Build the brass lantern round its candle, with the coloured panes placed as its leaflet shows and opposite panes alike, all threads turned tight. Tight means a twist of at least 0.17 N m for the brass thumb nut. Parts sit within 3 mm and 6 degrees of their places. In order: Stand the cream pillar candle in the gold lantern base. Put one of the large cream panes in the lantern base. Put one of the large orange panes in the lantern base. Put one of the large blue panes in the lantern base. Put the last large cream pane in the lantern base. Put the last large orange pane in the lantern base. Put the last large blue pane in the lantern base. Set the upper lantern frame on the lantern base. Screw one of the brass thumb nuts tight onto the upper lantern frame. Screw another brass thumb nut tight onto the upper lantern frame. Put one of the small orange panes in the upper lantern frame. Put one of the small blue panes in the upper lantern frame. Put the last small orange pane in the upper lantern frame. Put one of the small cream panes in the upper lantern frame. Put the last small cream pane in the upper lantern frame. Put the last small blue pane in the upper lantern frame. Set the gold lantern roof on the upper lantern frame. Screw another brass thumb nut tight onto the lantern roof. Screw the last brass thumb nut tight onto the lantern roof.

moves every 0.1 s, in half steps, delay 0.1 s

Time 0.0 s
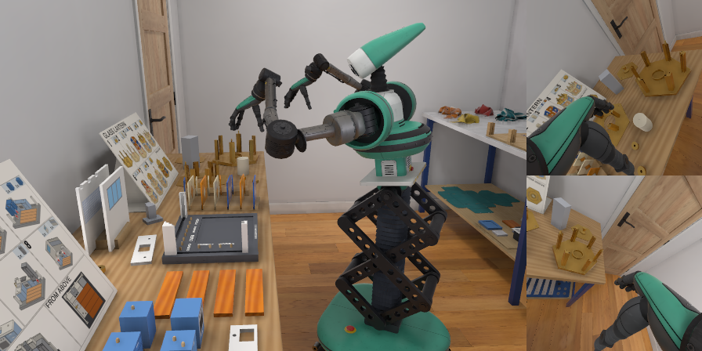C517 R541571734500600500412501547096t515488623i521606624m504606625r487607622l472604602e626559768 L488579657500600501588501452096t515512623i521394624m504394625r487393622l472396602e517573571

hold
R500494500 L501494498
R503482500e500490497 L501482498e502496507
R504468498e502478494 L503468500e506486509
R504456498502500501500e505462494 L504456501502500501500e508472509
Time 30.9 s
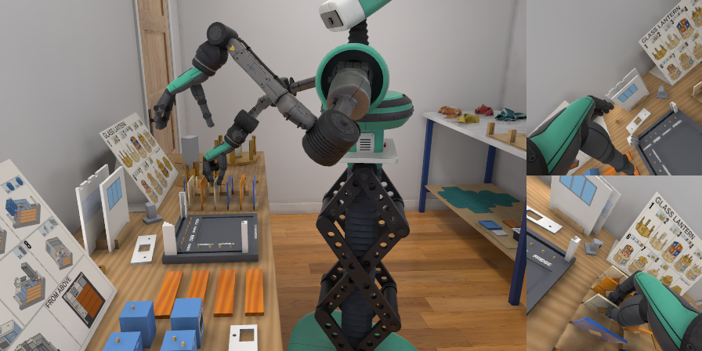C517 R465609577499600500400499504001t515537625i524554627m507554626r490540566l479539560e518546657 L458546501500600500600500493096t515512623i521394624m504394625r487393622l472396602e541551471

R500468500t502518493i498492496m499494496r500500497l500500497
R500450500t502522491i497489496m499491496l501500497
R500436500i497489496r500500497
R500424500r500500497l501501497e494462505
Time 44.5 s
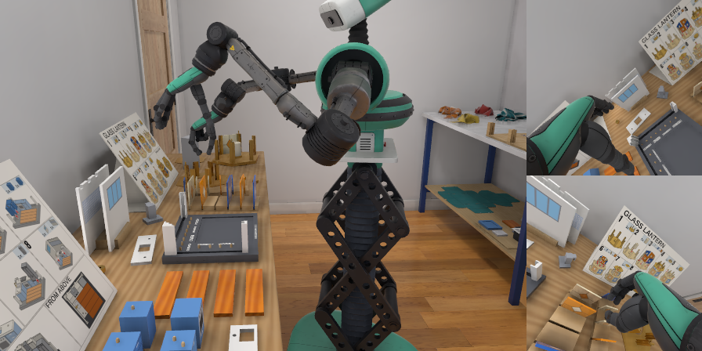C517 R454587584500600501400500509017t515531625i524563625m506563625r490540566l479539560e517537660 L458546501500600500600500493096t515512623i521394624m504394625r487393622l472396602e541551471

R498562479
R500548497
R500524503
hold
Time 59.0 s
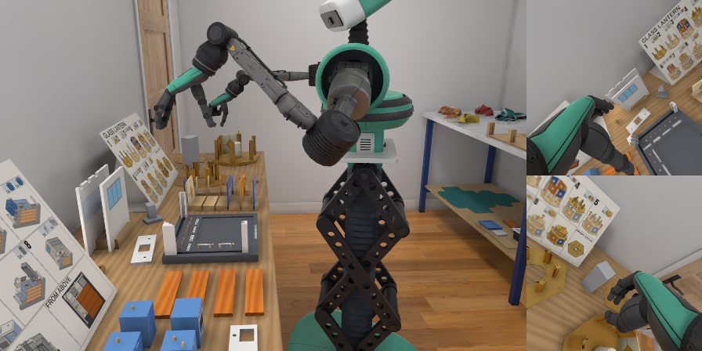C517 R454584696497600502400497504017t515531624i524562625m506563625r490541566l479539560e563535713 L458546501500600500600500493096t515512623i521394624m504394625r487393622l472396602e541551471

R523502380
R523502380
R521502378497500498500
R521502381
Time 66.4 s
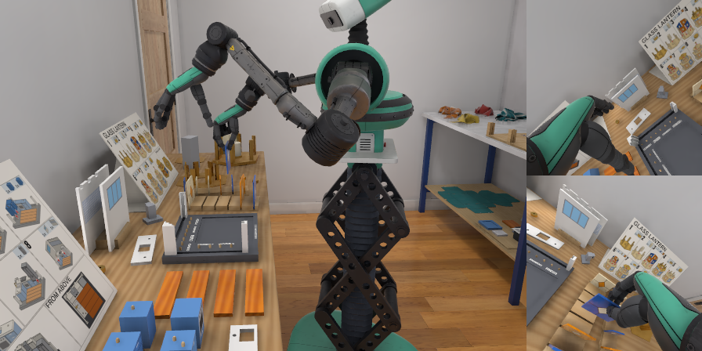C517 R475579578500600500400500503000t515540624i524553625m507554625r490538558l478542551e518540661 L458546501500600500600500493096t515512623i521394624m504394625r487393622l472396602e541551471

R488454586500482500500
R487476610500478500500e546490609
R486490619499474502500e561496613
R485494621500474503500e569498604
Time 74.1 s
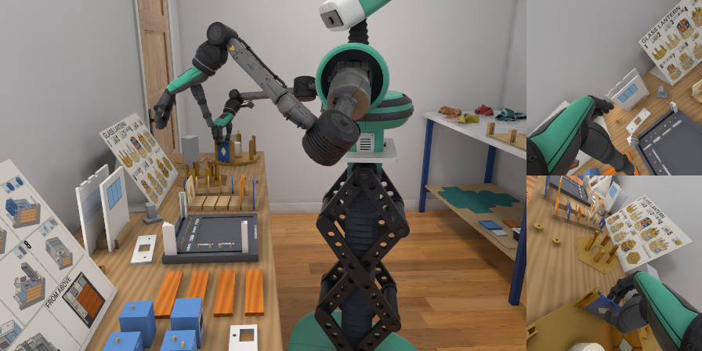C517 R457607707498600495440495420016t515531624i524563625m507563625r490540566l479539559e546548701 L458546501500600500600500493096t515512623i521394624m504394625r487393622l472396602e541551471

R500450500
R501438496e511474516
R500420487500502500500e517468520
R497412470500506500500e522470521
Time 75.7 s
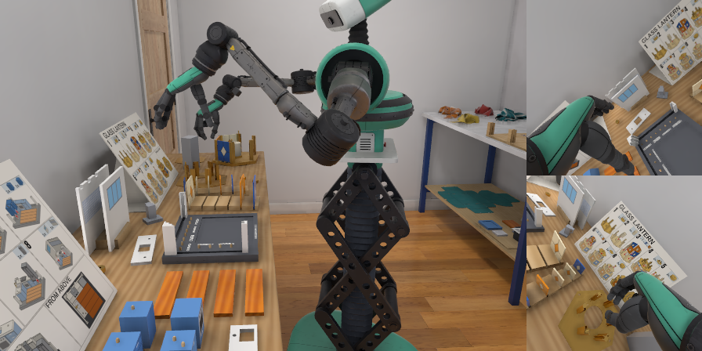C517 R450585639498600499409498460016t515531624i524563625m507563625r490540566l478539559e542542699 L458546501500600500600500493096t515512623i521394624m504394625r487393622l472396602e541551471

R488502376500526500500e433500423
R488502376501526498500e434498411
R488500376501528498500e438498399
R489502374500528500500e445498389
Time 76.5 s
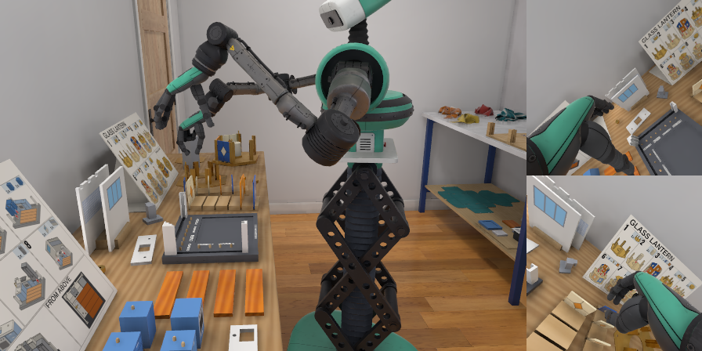C517 R444587585500600500400500499016t515531624i524563625m507563625r490540566l478539559e517542657 L458546501500600500600500493096t515512623i521394624m504394625r487393622l472396602e541551471

R498564479e499506472
R500546497e500504490
R500526503
hold
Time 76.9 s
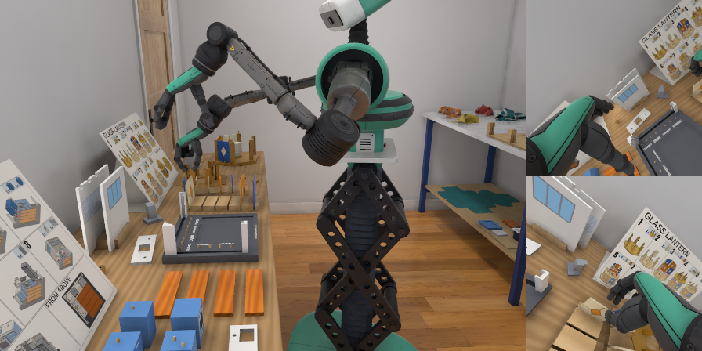C517 R444598578500600500400500504016t515531624i524563625m507563625r490540566l478539559e517544648 L458546501500600500600500493096t515512623i521394624m504394625r487393622l472396602e541551471

hold
hold
hold
hold
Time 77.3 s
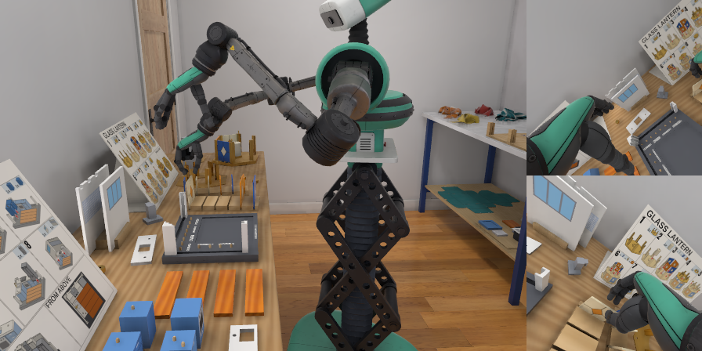C517 R444600578500600500400500504016t515531624i524563625m507563625r490540566l478539559e517544648 L458546501500600500600500493096t515512623i521394624m504394625r487393622l472396602e541551471

hold
hold
R494510501
R492522501
R494530501
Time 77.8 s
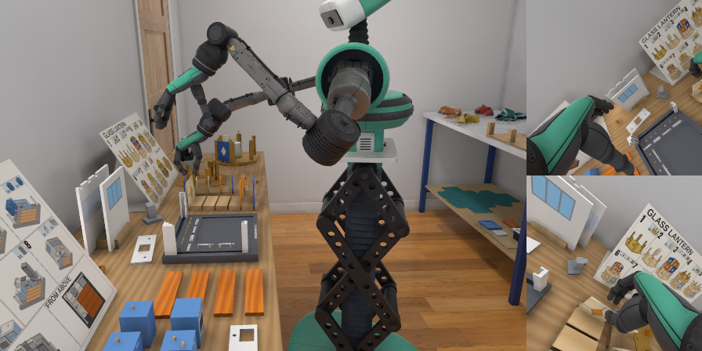C517 R443601578500600500400500504016t515531624i524563625m507563625r490540566l478539559e517544648 L458546501500600500600500493096t515512623i521394624m504394625r487393622l472396602e541551471

R497532500
R500532500
R500528500
R500516500
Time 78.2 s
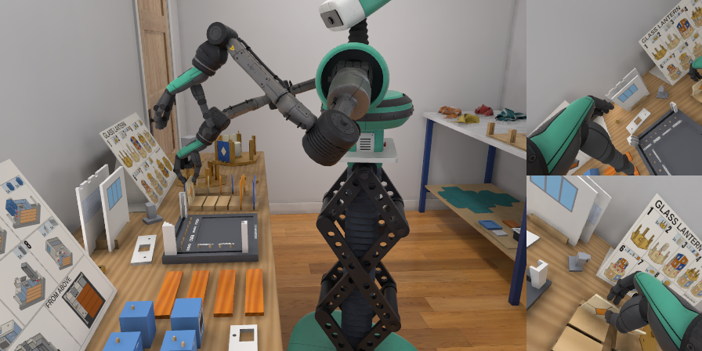C517 R442608578500600500400500504016t515531624i524563625m507563625r490540566l478539559e518548646 L458546501500600500600500493096t515512623i521394624m504394625r487393622l472396602e541551471

hold
hold
Rt500502500i499497500m499497500
Rt500504500i499495500m499495500
Ri500495500m500495500
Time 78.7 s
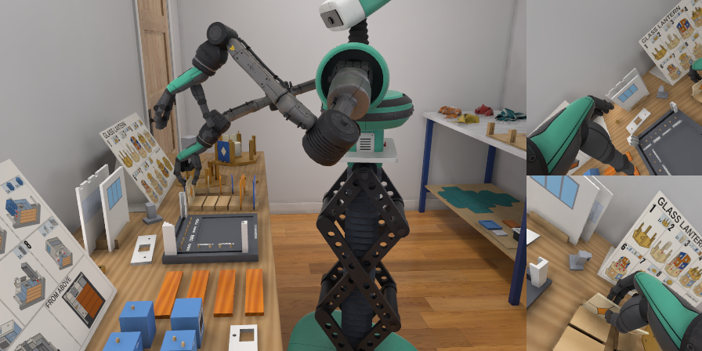C517 R442609578500600500400500504014t515532624i524561625m506561625r490540566l478539559e518549646 L458546501500600500600500493096t515512623i521394624m504394625r487393622l472396602e541551471

Rt500504500i500495500m500495500
Rt500503500i500495500m500495500
Rt500503500i500495500m500495500
Rt500504500i500494500m500495500
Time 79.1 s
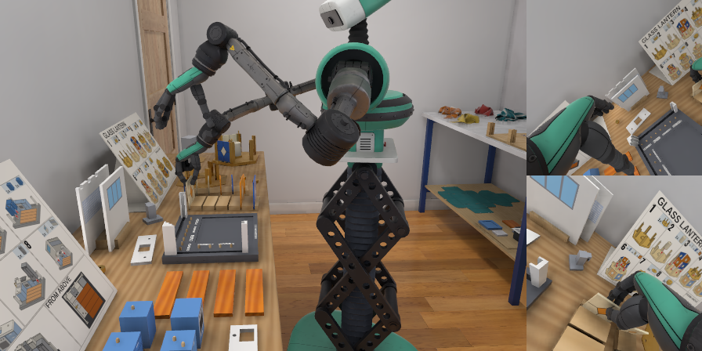C517 R442609578500600500400500504003t515537624i524555626m506555625r490540566l478539559e518549646 L458546501500600500600500493096t515512623i521394624m504394625r487393622l472396602e541551471

Rt500501500i500499500m500499500
Rt501508497i499497498m500497498r500501499l500500499
Rt502516494i498494497m499494496r500500497l501500497
R500498500t502520492i498491496m499491495
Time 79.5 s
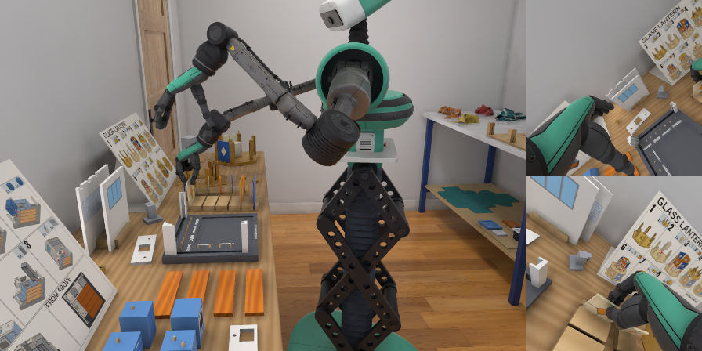C517 R442609578500600500400500504000t515538624i524553625m506553625r490540565l478539559e518549646 L458546501500600500600500493096t515512623i521394624m504394625r487393622l472396602e541551471

R500484500t502518493r500500497
R500466500t502518493i498490496m500490495r500500497l501500498
R502448501i497490496l500500498
R503436500r500500497l500500498e491468508
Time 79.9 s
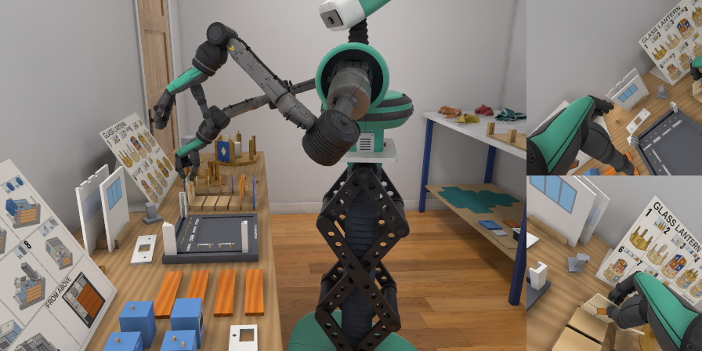C517 R442605578500600500400500504000t515539624i524552625m507553625r490540562l479539556e518547647 L458546501500600500600500493096t515512623i521394624m504394625r487393622l472396602e541551471

R500424500i497491496m498491495r500500497l500500498e490460507
R500418500
R500430500r500501498l500501498
R500450500
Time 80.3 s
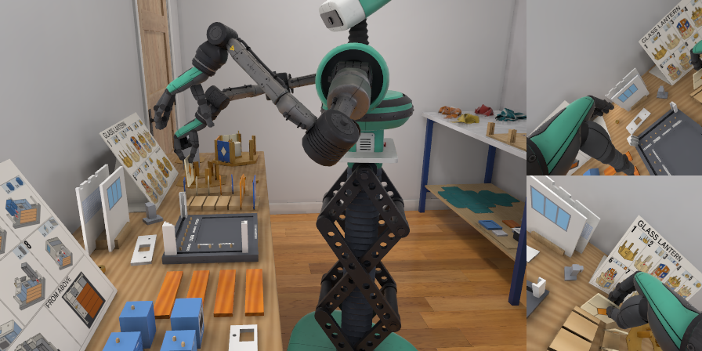C517 R442589578500600500400500504000t515539624i523552625m506553625r490540559l479539553e516540649 L458546501500600500600500493096t515512623i521394624m504394625r487393622l472396602e541551471

R501474498
Rr500501498l500501499
R500498500
hold
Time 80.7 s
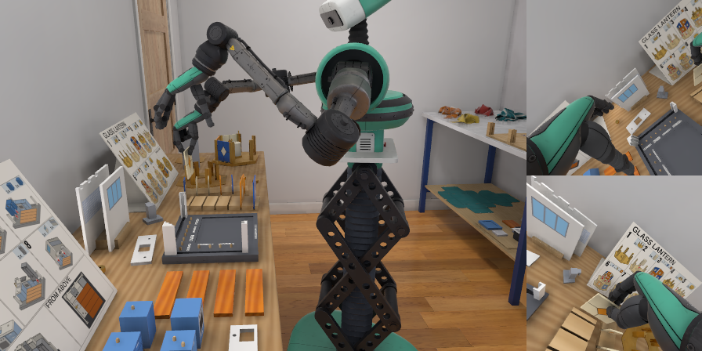C517 R442584578500600500400500504000t515539624i523552625m506553625r490541557l478541552e515537649 L458546501500600500600500493096t515512623i521394624m504394625r487393622l472396602e541551471

Rr500498501l500501499
hold
hold
Rr500498501
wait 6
R500480503500502500500e498478503
R504458508e496462509
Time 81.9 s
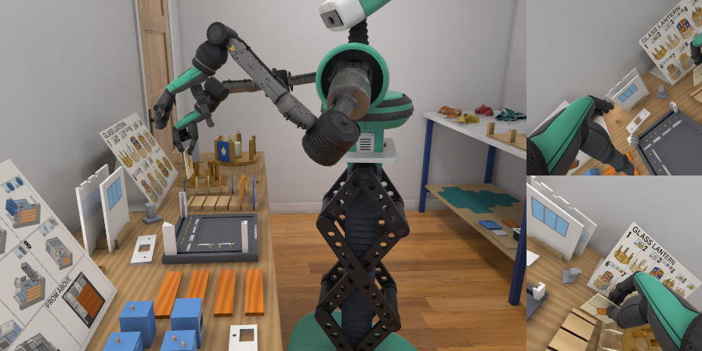C517 R442584578500600500400500504000t515539624i523552625m506553625r491538558l478542551e515537649 L458546501500600500600500493096t515512623i521394624m504394625r487393622l472396602e541551471

R508442529500506500500e498458529
R517438555500514500500e503464547
R524454585500522503500
R530476607500526503500
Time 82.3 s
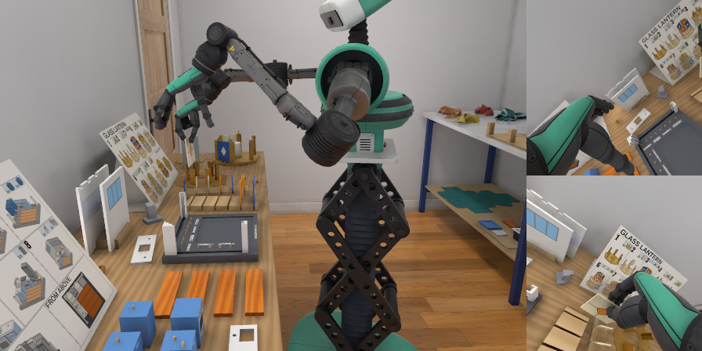C517 R444574584500600500400500510000t515539624i523552625m506553625r491538558l478542551e515529655 L458546501500600500600500493096t515512623i521394624m504394625r487393622l472396602e541551471

R533492617500528500500
R533496620501530498500e533498587
R534498618503530500500e538496583
R534498618502530501500e541498578
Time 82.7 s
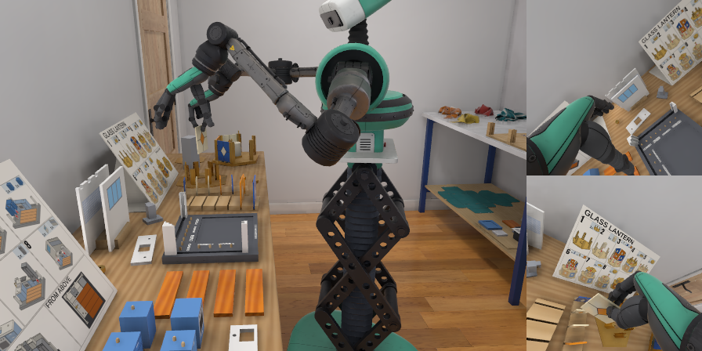C517 R451570608498600500405498530000t515539624i523552625m506553625r491538558l478542551e521529674 L458546501500600500600500493096t515512623i521394624m504394625r487393622l472396602e541551471

R534498618500530500500e547502575
R533498620501528498500e550500570
R533498620503528500500e554498565
R534500618503530500500e556500559
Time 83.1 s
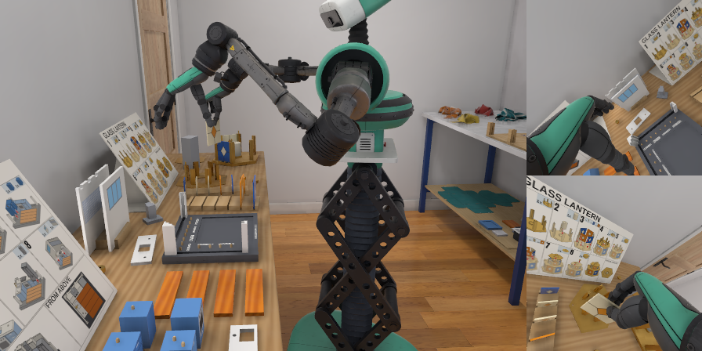C517 R458570633497600501413497549000t515539624i523552625m506553625r491538558l478542551e531529691 L458546501500600500600500493096t515512623i521394624m504394625r487393622l472396602e541551471

R533496617502530501500e560498557
R533498617502530501500e560498550
R533500617503530500500e563502547
R533494617503528500500e561496538
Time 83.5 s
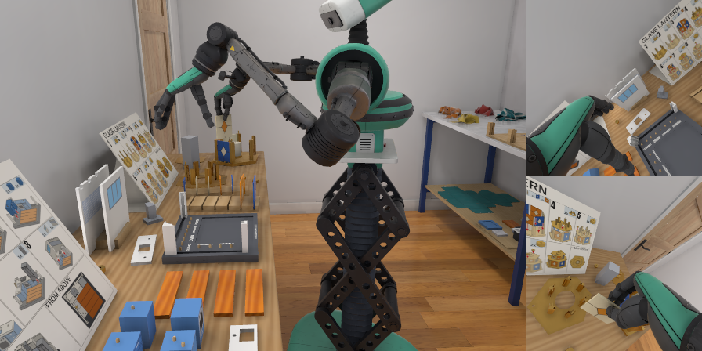C517 R465570659496600503426495567000t515539624i523552625m506553625r491538558l478542551e545529703 L458547501500600500600500493096t515512623i521394624m504394625r487393622l472396602e541551471

R533498617503528500500e562496537
R533496617502530501500
R534502615502530501500
R530500610502528501500
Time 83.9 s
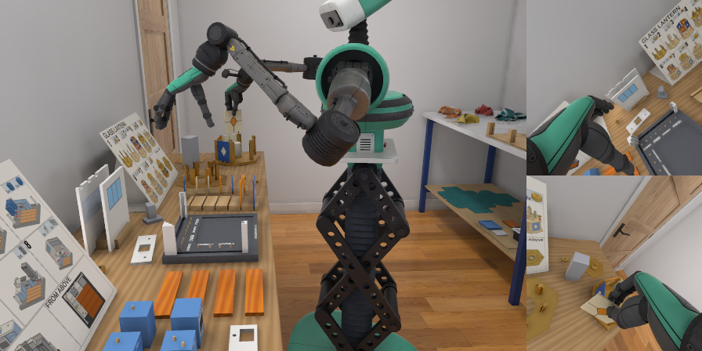C517 R472569684497600505442494582000t515539624i523552625m506553625r491538558l478542551e559528711 L458547501500600500600500493096t515512623i521394624m504394625r487393622l472396602e541551471

R525524591503522500500
R518542563503516500500
R510548533
R503540512500504500500
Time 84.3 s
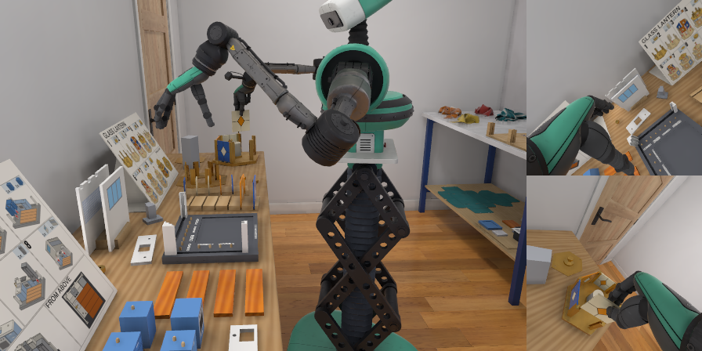C517 R478574703497600506457493590000t515539624i523552625m506553625r491538558l478542551e568530715 L458546501500600500600500493096t515512623i521394624m504394625r487393622l472396602e541551471

R499522502
R498506499
hold
hold
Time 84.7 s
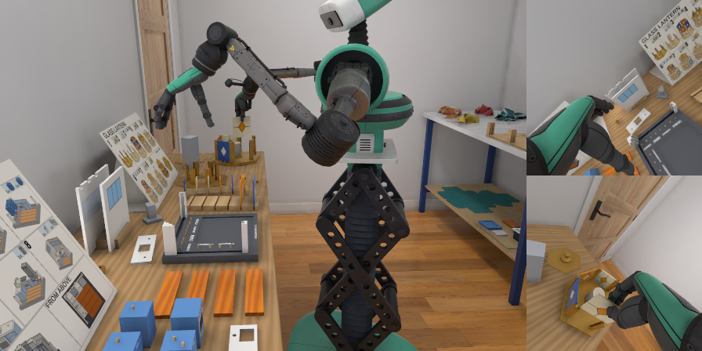C517 R478580705497600506458493591000t515539624i523552625m506553625r491538558l478542551e569531715 L458546501500600500600500493096t515512623i521394624m504394625r487393622l472396602e541551471

hold
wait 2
R500500500
R500504500
R499508502
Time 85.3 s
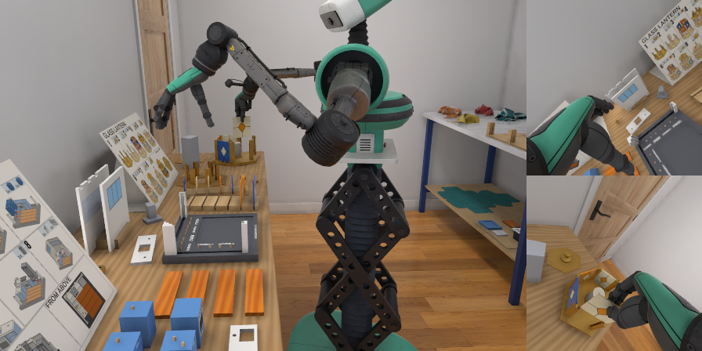C517 R478580705497600507458493591000t515539624i523552625m506553625r491538558l478542551e569531715 L458546501500600500600500493096t515512623i521394624m504394625r487393622l472396602e541551471

R497508500
R497508500
R499508502
R499508502
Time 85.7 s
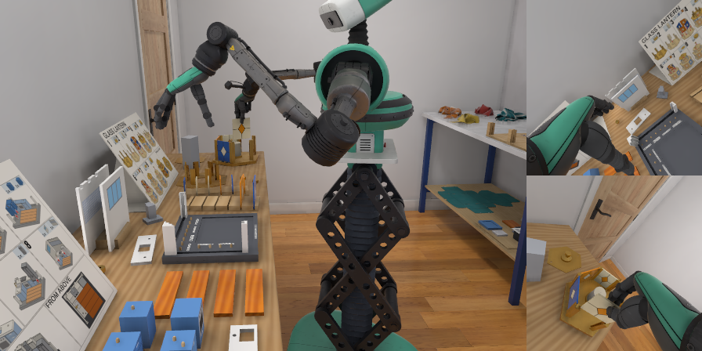C517 R478582705497600506458493591000t515539624i523552625m506553625r491538558l478542551e568532715 L458546501500600500600500493096t515512623i521394624m504394625r487393622l472396602e541551471

R499510502
R500510500
R500510500
R500510500
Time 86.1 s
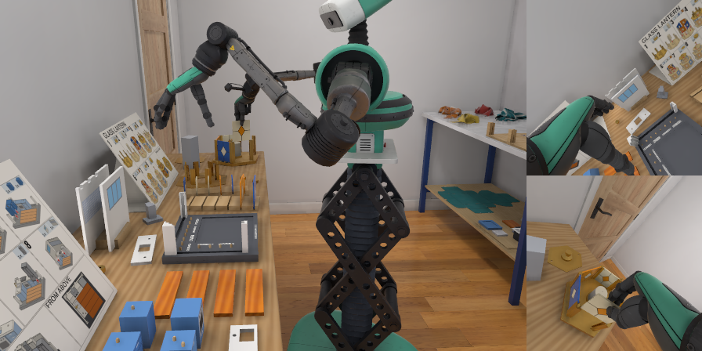C517 R477584706497600506458493591000t515539624i523552625m506553625r491538558l478542551e568533714 L458546501500600500600500493096t515512623i521394624m504394625r487393622l472396602e541551471

R500510500
R500510500
R500508500
R503506500
